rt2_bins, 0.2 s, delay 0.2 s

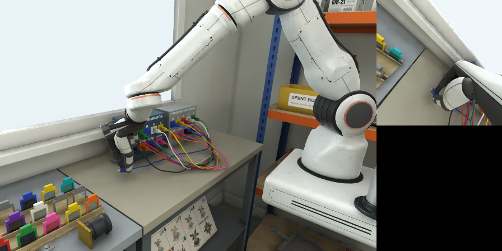R 600 309 47, -2 -18 -98, 99 -12 0, 0, tips 22 51 176, 23 82 178, 9 64 89, -15 61 80, -31 59 72. Base. Camera 6 783 427, 56 -77 -30, -79 -60 6

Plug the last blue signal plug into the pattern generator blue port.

0 123 128 128 148 125 125 255 128 131 127 128 125 127 128 128 128 128 128 128 128 128 128 128 128 128
